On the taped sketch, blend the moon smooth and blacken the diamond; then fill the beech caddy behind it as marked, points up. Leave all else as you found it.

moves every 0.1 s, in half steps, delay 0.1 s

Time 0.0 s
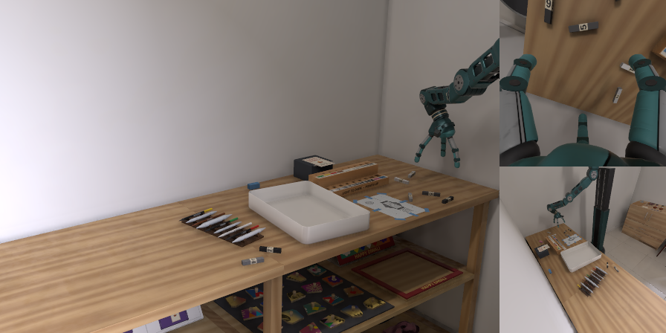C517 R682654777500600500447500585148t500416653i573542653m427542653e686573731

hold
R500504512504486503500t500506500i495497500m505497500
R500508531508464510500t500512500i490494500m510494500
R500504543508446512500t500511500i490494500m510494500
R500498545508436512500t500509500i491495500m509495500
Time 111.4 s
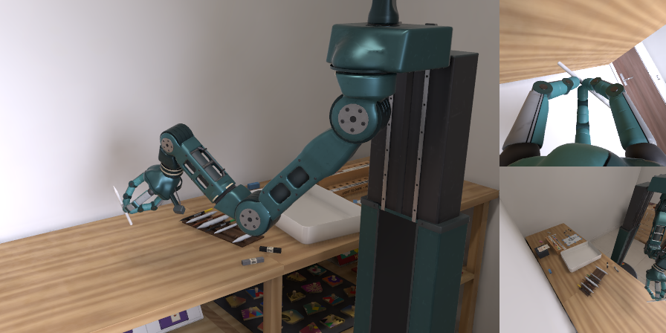C517 R423633597422563507442434453004t500485652i507504652m494504652e507623561

hold
hold
B495500500
B485500499
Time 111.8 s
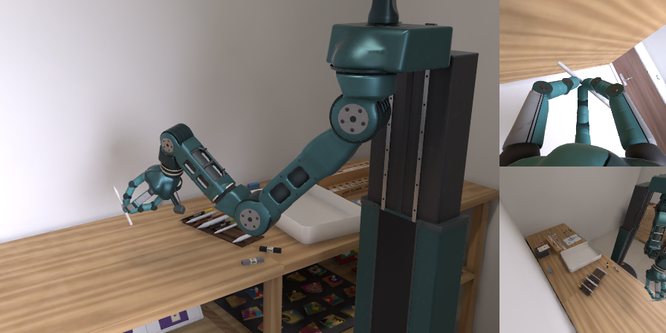C517 R423633597422563507442434453004t500485652i507504652m494504652e507623562

B474500499
B465500498
B456500498
B448500498
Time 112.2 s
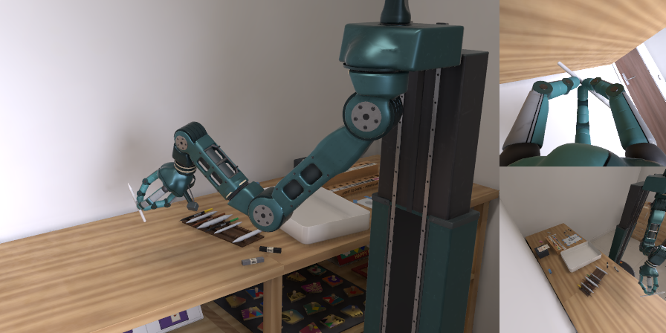C517 R435633607422563508442434453004t500485652i507504652m494504652e519623571

B442500497
B438500497
B435500497
B433500497
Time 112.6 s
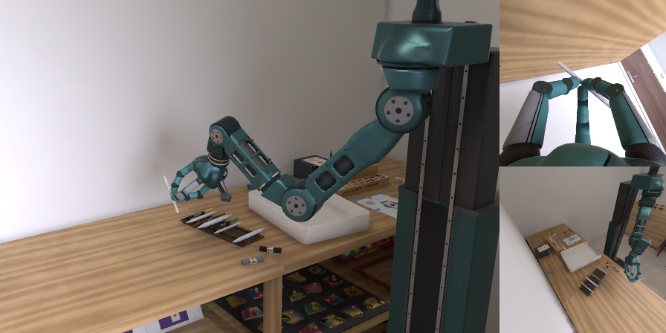C517 R457633624422563508441434453004t500485652i507504652m494504652e541623587

B433500496
B435500497
B438500497
B443500497
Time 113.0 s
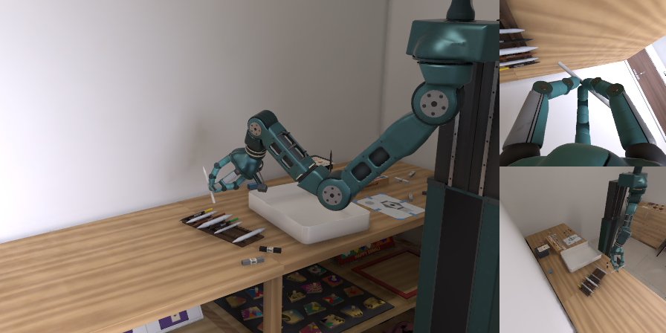C517 R481633642422563509441434454004t500485652i507504652m494504652e564623605

B451500497
B459500498
B467500498
B477500499
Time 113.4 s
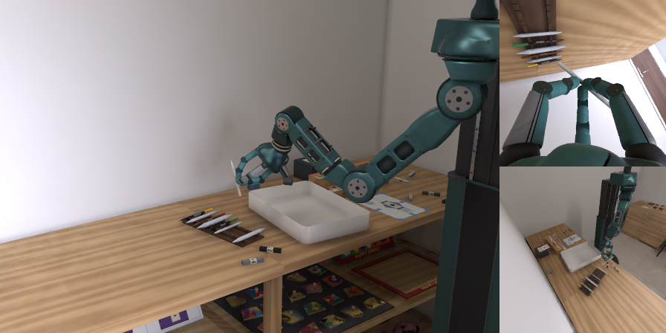C517 R497633654422562509441433454004t500485652i507504652m494504652e579623616

B488500500
B496500499
B500500494
B501500486
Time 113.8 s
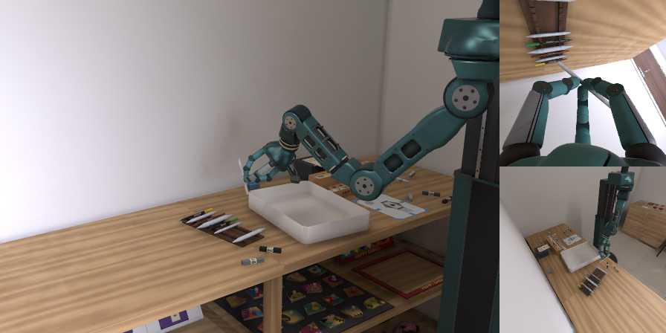C517 R500633657423563510440434455004t500485652i507504652m494504652e582623618

B500500477
B500500468
R503498505 B500500460
B500500453
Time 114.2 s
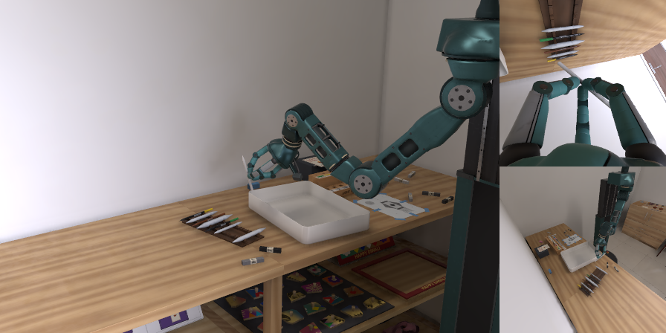C517 R506633671424563517437434460004t500485652i507504652m494504652e584623625

B500500447
B500500441
R502500502 B500500436
B500500431
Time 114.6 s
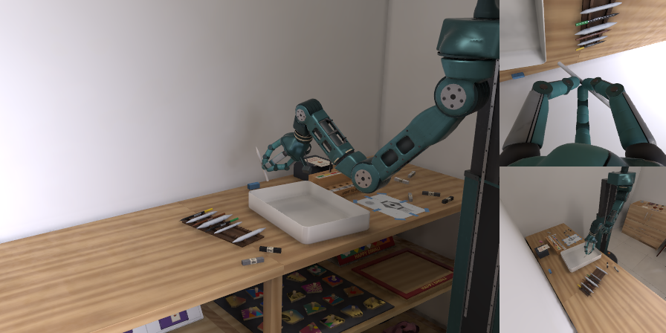C517 R519633695428563530431434472004t500485652i507504652m494504652e588623636

B500500426
B500500423
B500500421
B500500419
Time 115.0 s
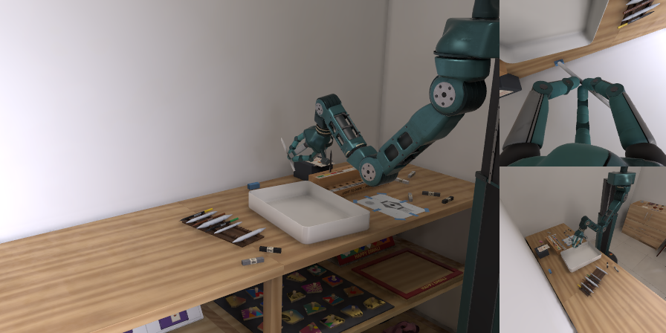C517 R544633723437563546426434489004t500485652i507504652m494504652e597623649

B499500417
B499500417
B500500418
B500500421
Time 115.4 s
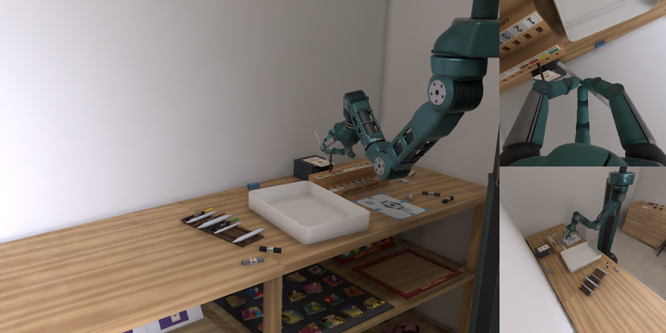C517 R577633745450563560426434508004t500485652i507504652m494504652e611623660

B500500423
B500500426
B500500430
B500500436
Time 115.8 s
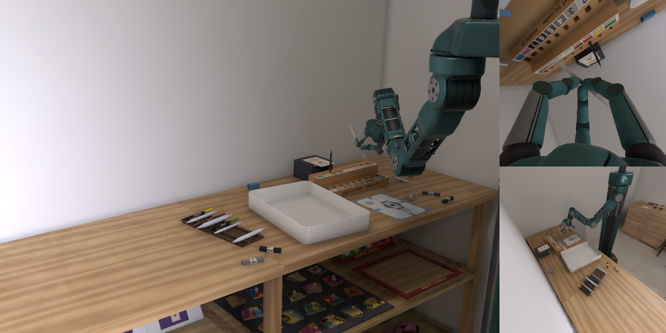C517 R611633757465563570429434524004t500485652i507504652m494504652e624623668

B500500441
B500500447
B500500454
R498500500 B500500462
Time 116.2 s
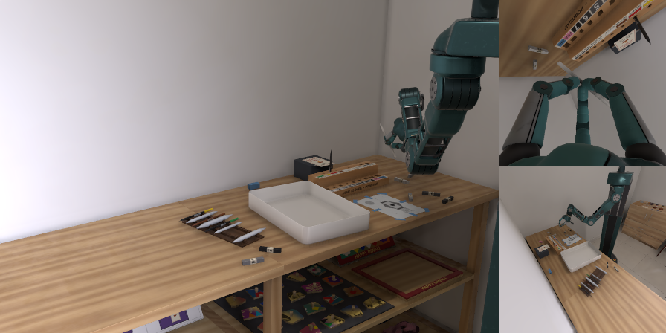C517 R637633762477563574434434536004t500485652i507504652m494504652e635623671

B500500469
R498500500 B500500477
B500500485
R496500499
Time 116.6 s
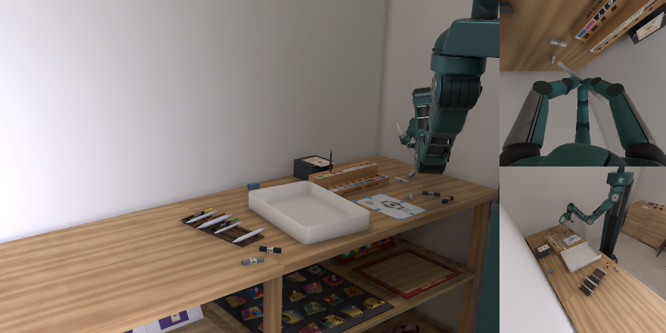C517 R648633762483563576437434540004t500485652i507504652m494504652e640623672

B506500499
B516500500
B521500500
B516500500
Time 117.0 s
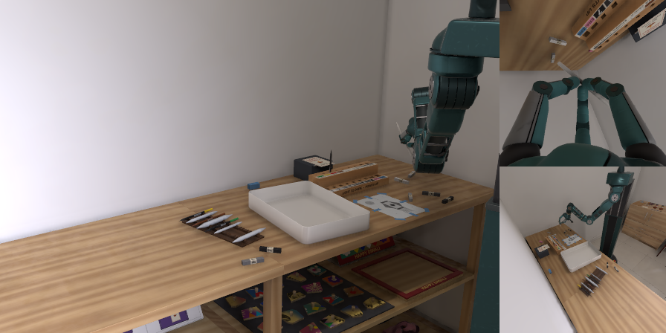C517 R645633765483562576437433541004t500485652i507504652m494504652e636623675

hold
hold
hold
R505496495
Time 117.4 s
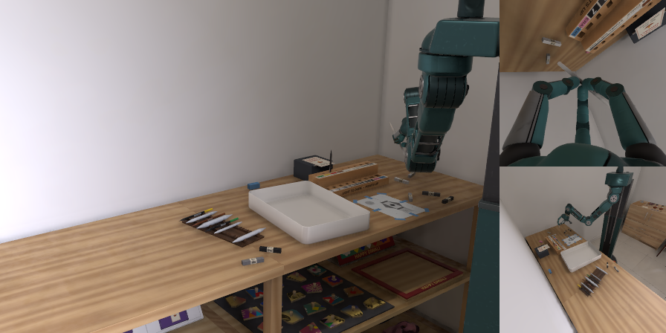C517 R643633766483563576437433541004t500485652i507504652m494504652e634623676

hold
hold
hold
hold
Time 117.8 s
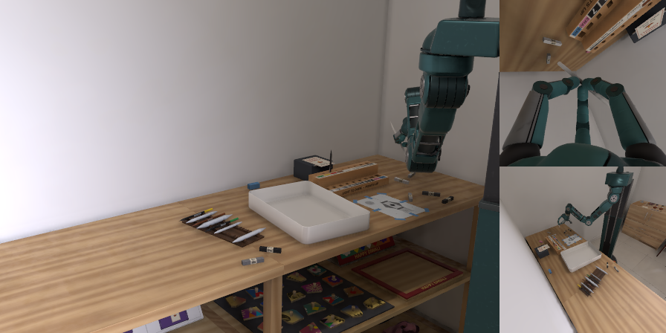C517 R642633766483563576437434541004t500485652i507504652m494504652e634623676

hold
hold
R469506512499498508500
R438512525499496518500
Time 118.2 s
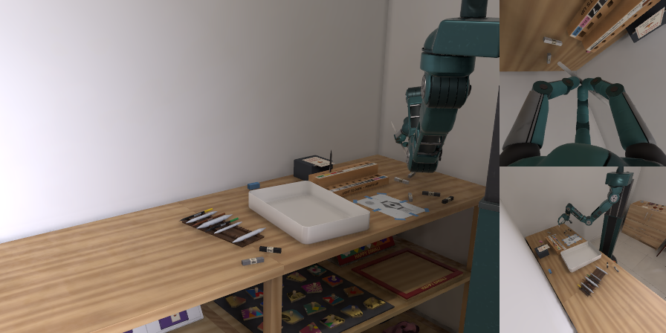C517 R641633767481562576439432540004t500485652i507504652m494504652e634622676

R414516537499494524500
R400518542498494530500
R390520542498492534500
R388520542500492535500
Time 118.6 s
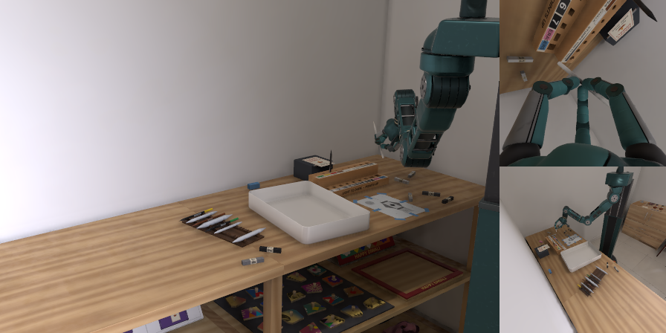C517 R619637776464557574453421539004t500485652i507504652m494504652e629619680

R391518540500494533500
R397516537498496532500
R424526526497496524500
R454536516499498516500
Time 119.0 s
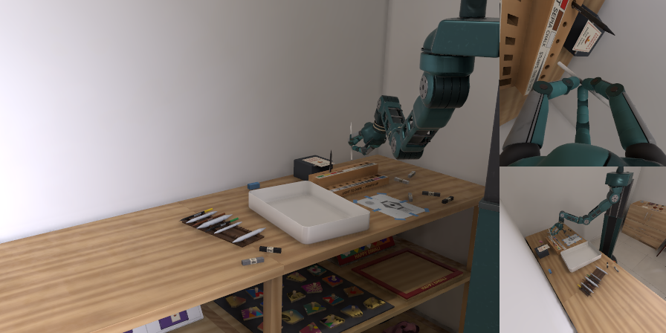C517 R598642784450549572470413538004t500485652i507504652m494504652e624614685

R478536506
R496530501
R500520498
hold
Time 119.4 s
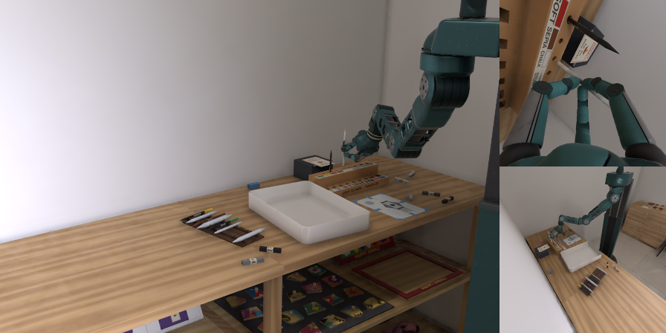C517 R595648784448547571473412538004t500485652i507504652m494504652e623614684

R500500500
hold
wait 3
R500502500502498500500
R498506500
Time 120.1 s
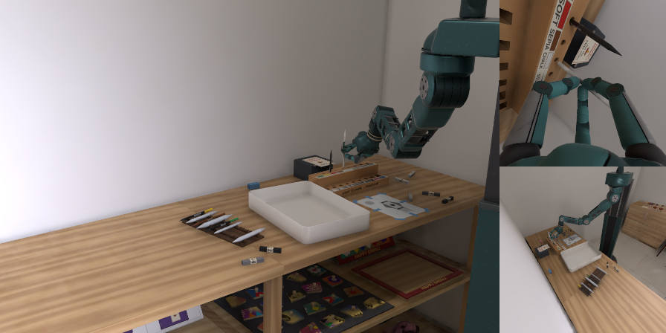C517 R595649784448547572472412538004t500485652i507504652m494504652e623614684

R498512500502500498500
R498514500
R500516500
R500516498
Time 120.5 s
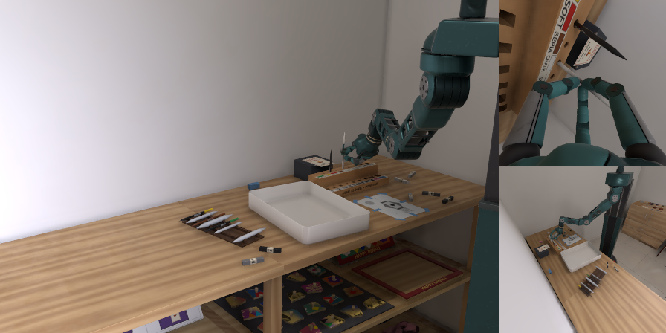C517 R595651785448546572472411537004t500485652i507504652m494504652e623615684

R500520498
R500526500
R500528500
R500524500
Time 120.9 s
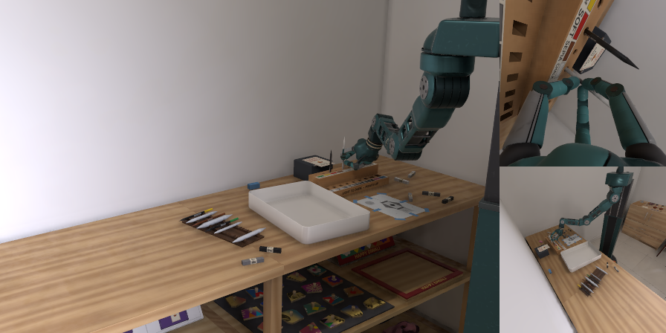C517 R595657784448546572472411537004t500485652i507504652m494504652e623616683

R500518500
R500514500
hold
R500502500
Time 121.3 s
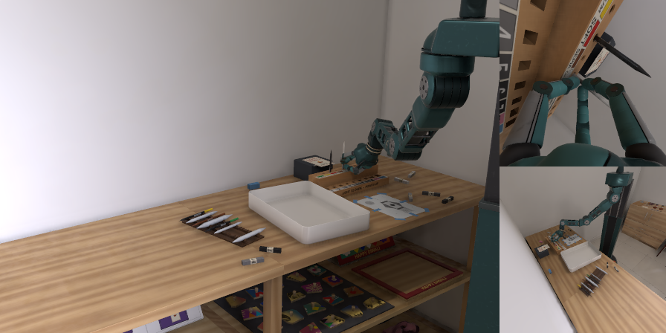C517 R595660784448546572472411537004t500485652i507504652m494504652e623616683

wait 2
Ri507504500m493504500
hold
Rm493504500
Ri507504500m493504500
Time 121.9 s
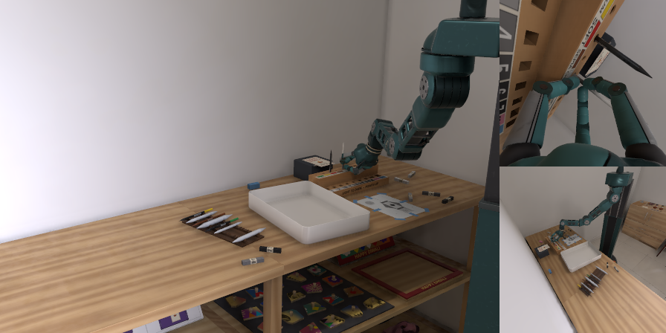C517 R595660785448546572472411537011t500485652i511506652m489506652e623615683

Ri502501500m497502500
Rm499500501
Ri499499501
hold
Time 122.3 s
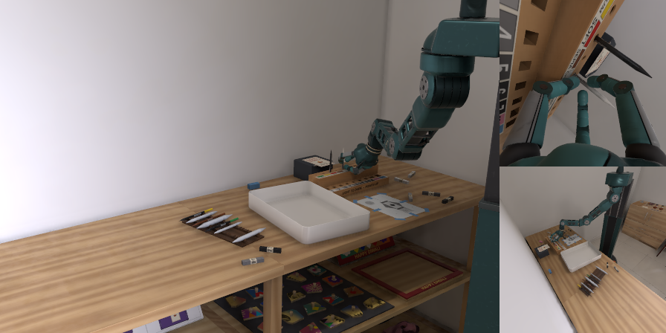C517 R595660785448546572472411537016t500485652i515508652m485509652e623615683

hold
hold
hold
R506480479497502504500t500499500
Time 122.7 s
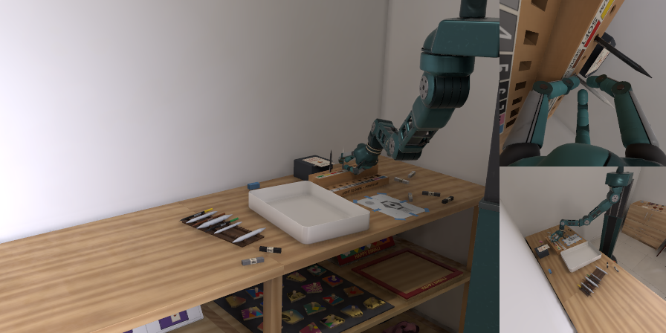C517 R595660784448546572472411537015t500485652i514508653m486508653e623615683

R505462452494504509500
R478474423484508519500
R448496400472512529500
R429508393466512530500
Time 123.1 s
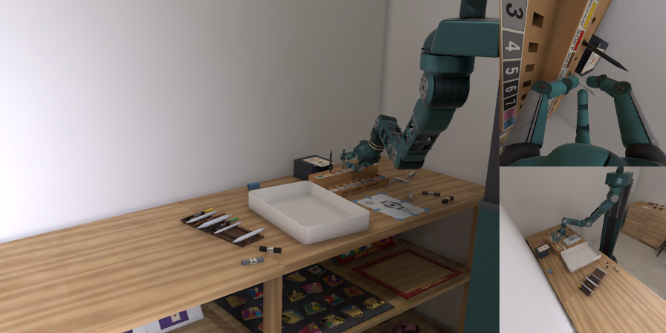C517 R592655772447547570483413546016t500484652i514508653m486508653e623626673

R424510394464510528500
R424510394463510525500
R423506394461510523500
R417502399460512519500
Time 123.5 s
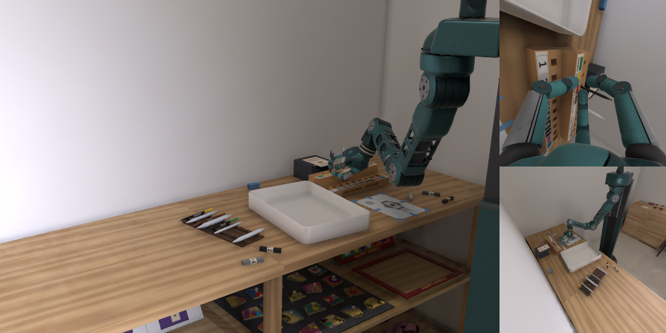C517 R576657749443554562504427568016t500484652i514508653m486508653e619633662

R410498406459512515500
R401496412455514512500
R397494421456514508500
R394490425456514506500
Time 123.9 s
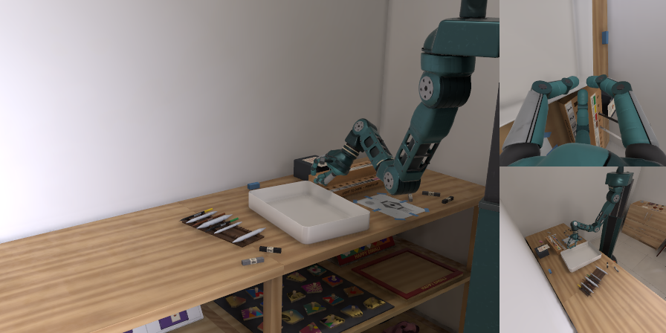C517 R556657729443566549519453586016t500484652i514508653m486508653e612634658

R394488427456516504500
R396488427457516502500
R396486425457514500500
R398486424455512500500
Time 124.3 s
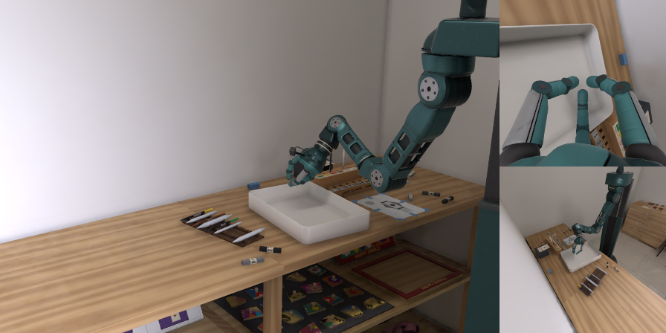C517 R533655712447578532531482593016t500484652i514508653m486508653e600630658

R401486420455512500500
R405484419456510498500
R406482417454510497500
R408480417453510499500
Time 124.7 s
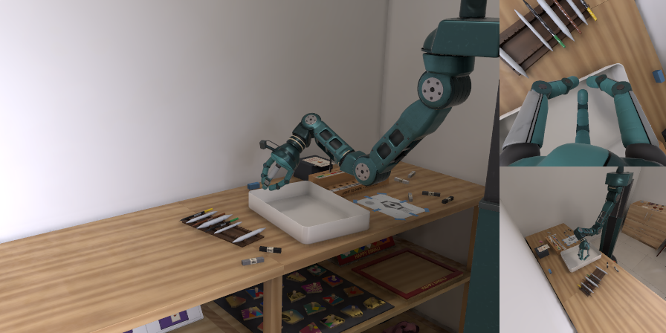C517 R511652694450586509539513591016t500484652i514508653m486508653e588624659

R410480418453510499500
R417482425455512500500
R427484435461512501500
R445488449471508501500
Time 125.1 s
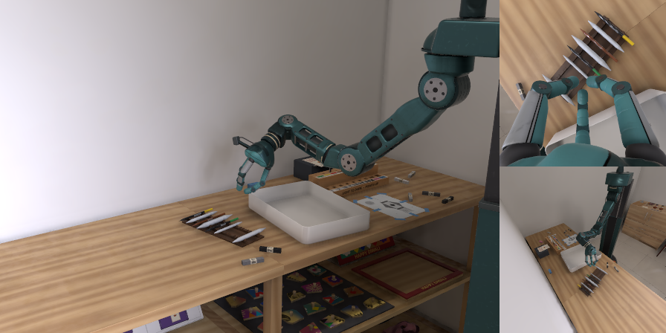C517 R492647676451586483547542578016t500484652i514508653m486508653e578617658

R460490462480506500500
R479494480
R495500495498502502500
hold
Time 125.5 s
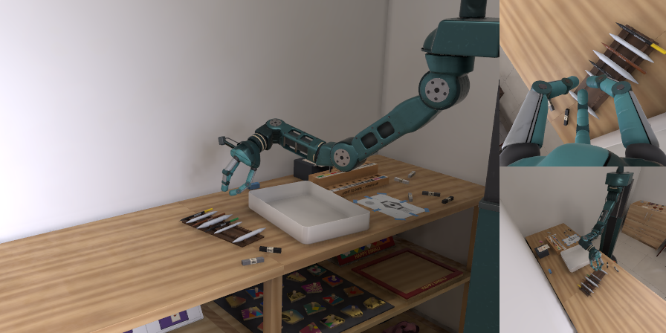C517 R484646669450583475549551570016t500484652i514508653m486508653e575615657

R502500502
hold
hold
R500504500
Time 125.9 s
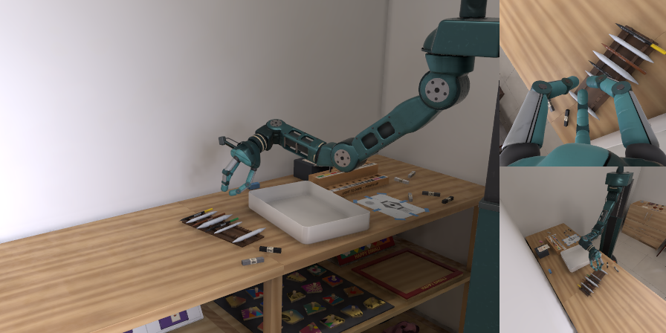C517 R484646669450583475549551570016t500484652i514508653m486508653e575615657

R500514500e500514502
R500530500e500530502
R500544500e500540500
R500548500e500540500
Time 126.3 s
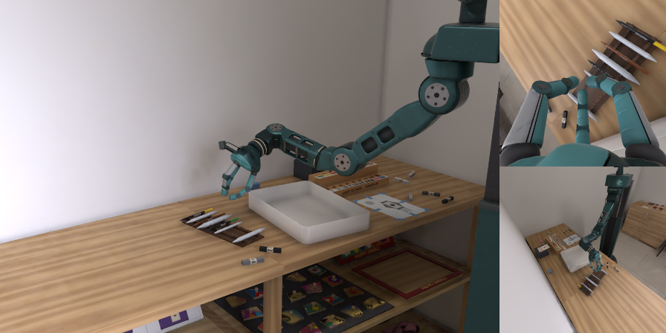C517 R484652669450583475549551570016t500484652i514508653m486508653e575621657

R500544500e500538500
R500538500e500538502
R500536500e500538502
R500540500e500538500
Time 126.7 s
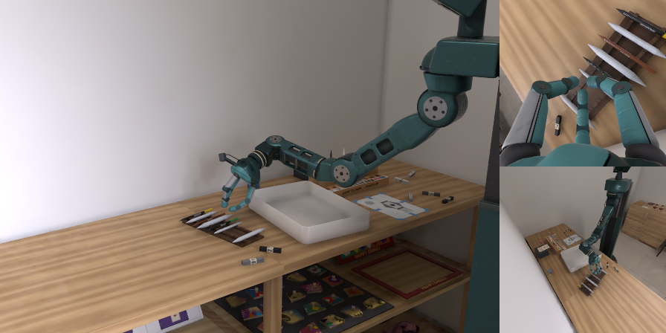C517 R484661669450583475549551570016t500484652i514508653m486508653e575629657

R500538500e500538500
R500538500e500538502
R500536500e500538502
R500530500e500538502
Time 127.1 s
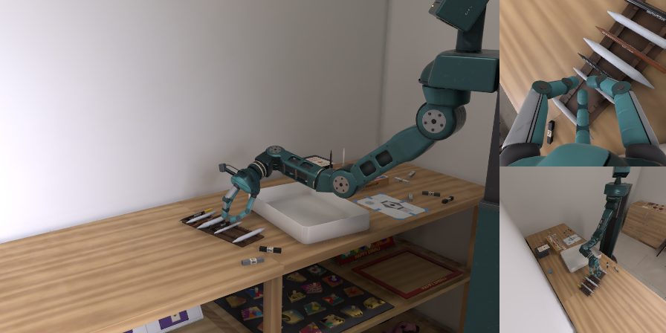C517 R484670669450583475549551570016t500484652i514508653m486508653e575638657

R500518500e498532502
hold
R500500500
hold
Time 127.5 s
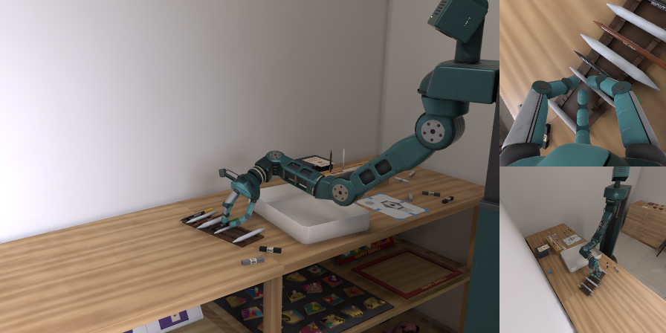C517 R484672669450583475549551570016t500484652i514508653m486508653e575642657

hold
hold
R500504498
R499508496498500500500
R496514497
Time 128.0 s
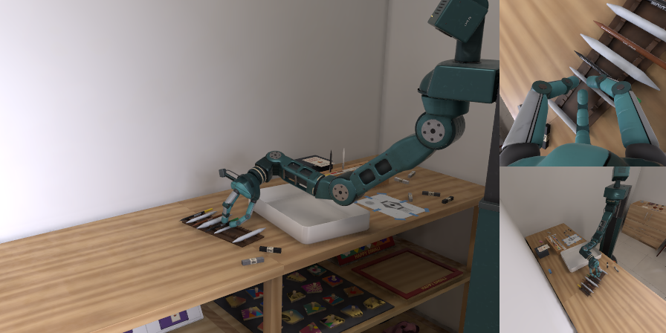C517 R484673669450583475549552570016t500484652i514508653m486508653e575642657

R496518501
R497520504
R497516504
R500508502
